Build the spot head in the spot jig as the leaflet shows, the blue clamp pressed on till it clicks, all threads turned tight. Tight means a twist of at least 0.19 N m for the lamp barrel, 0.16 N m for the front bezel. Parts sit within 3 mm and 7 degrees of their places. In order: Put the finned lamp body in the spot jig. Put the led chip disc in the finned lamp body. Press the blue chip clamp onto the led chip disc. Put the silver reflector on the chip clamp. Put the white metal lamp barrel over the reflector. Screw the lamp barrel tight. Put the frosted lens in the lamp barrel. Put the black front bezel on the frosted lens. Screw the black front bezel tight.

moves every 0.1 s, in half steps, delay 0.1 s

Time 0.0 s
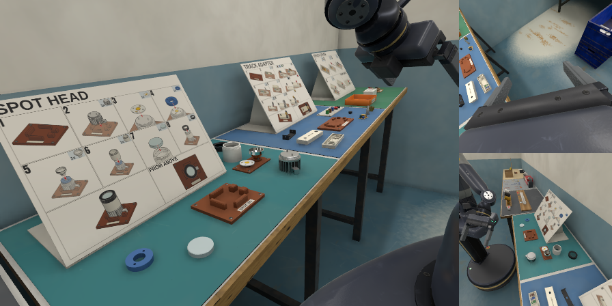C521 R587521373574559531543494410110e550421302

hold
B500497502
B500489507
R502500500 B501479515
B502468522
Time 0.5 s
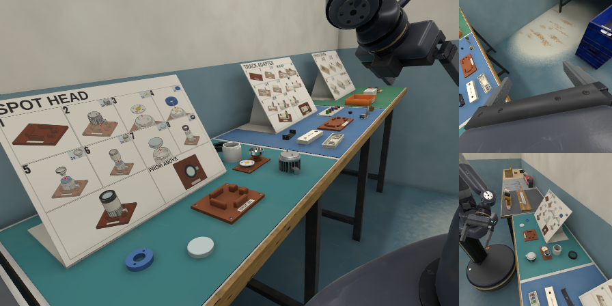C521 R588521374574559533544494411110e551421302

B503459529
B504451535
B504445539
B505439543
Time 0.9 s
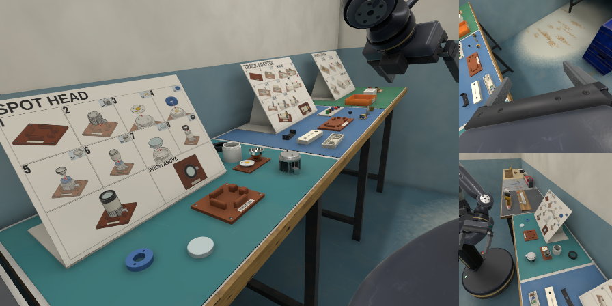C521 R596521387570559540554494416110e568421312

B505435546
B506433548
B506433548
B505436546
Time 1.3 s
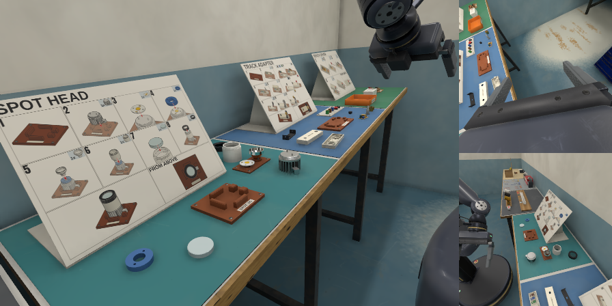C521 R604521406563559550565494424110e587421327

B505439543
B504443540
B504449536
B503458530
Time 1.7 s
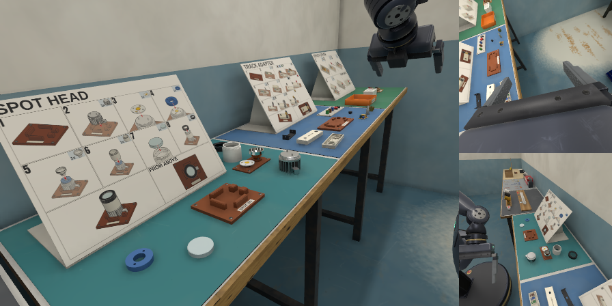C521 R609521422556560557574494433110e601421342

B502467524
B501476517
B501487509
hold
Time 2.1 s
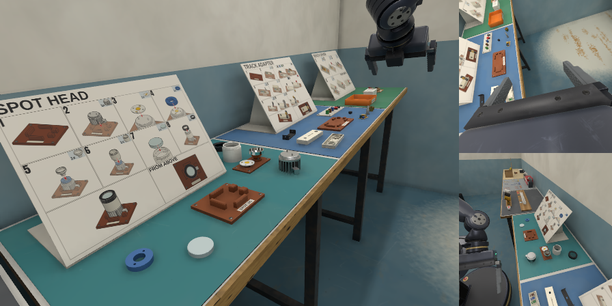C521 R610521429553560560578494437110e606421348

hold
hold
hold
R492502497504504506466
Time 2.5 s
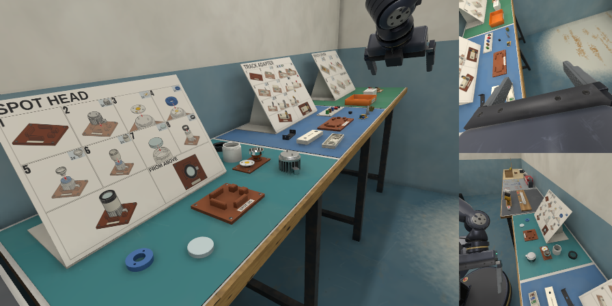C521 R610521429553559560578494437110e607421349

R480506494507510517500
R463512489512520529500
R447518486517528539500
R433522483520536550500
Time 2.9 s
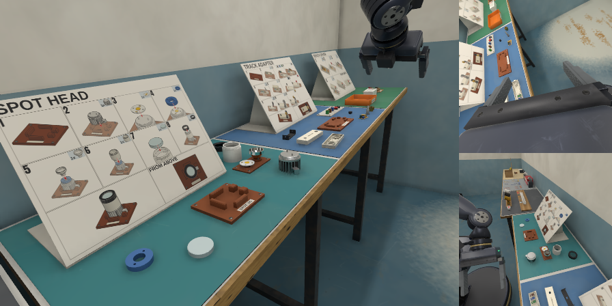C521 R604523427550563559570511429107e606421349

R425526480520540556500
R421528478520544558500
R421528478519546560500
R423528478516548557500
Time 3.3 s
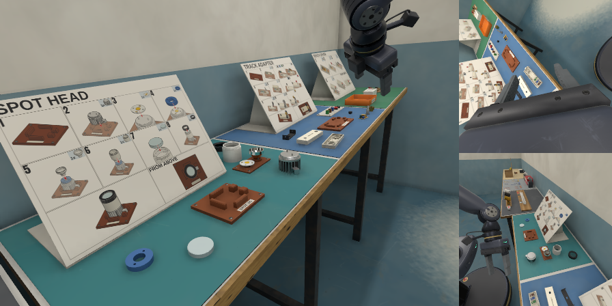C521 R587529423540573556533545417076e602422350

R421528478514550557500
R421532478512552557500
R423532478510552557500
R423534480508554555500
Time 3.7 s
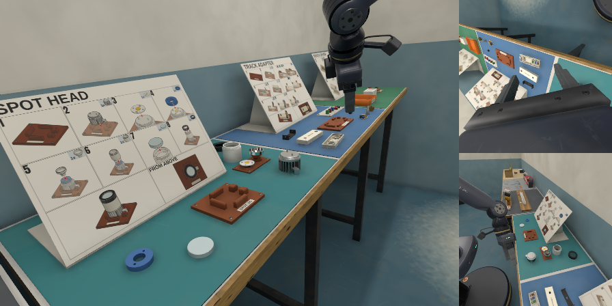C521 R568536418526582550471556422076e594424352

R425536480506554553500
R427538478504556552500
R427540478502558554500
R429544481498558552500
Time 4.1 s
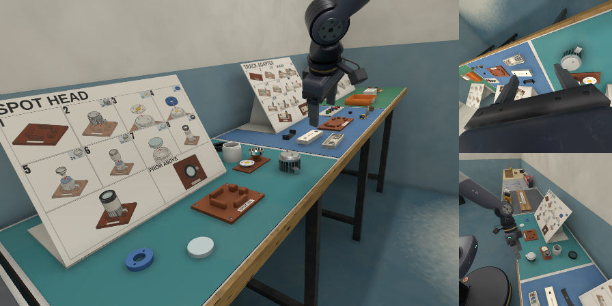C521 R554544414515588546429542444076e589426354

R433544481496556550500
R441542483497552544500
R449536486495546538500
R465526489496532528500
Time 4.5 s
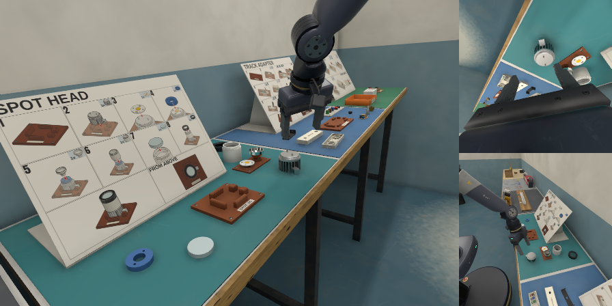C521 R539553410502591541403511479076e580431357

R481516492497520518500
R492508495
R498502500
R502500500500500502500
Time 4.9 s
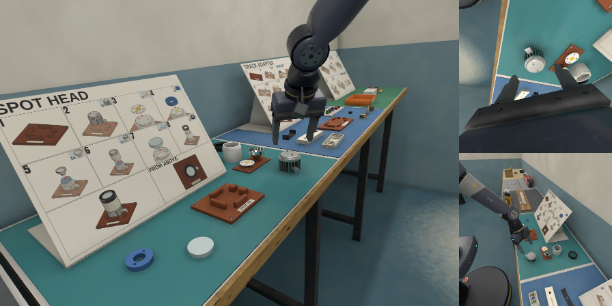C521 R535556409497592539400500492076e577433359

hold
R502498500500500500500
hold
hold
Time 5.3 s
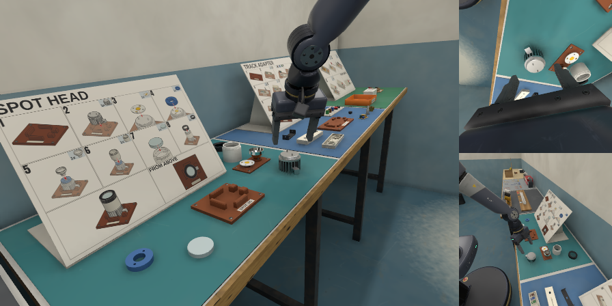C521 R535556409497592539400500492076e577433359

hold
hold
hold
R504498500
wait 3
R502506502500500500495
R501514508
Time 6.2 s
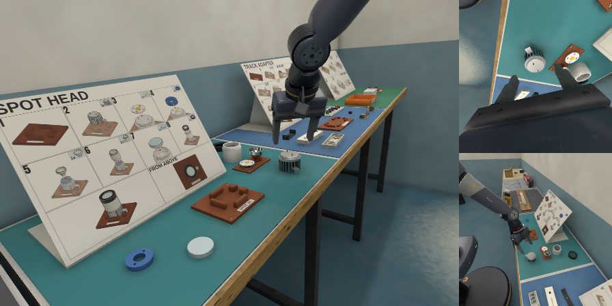C521 R536556409497592539400500492076e577433359

R501528514
R502538520
R502544522500500498500
R500546522
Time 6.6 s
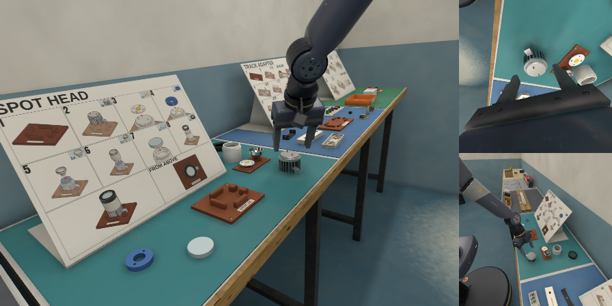C521 R536565413497592539400501492071e572438364

R501542518
R501534514
R501522510
R502510506
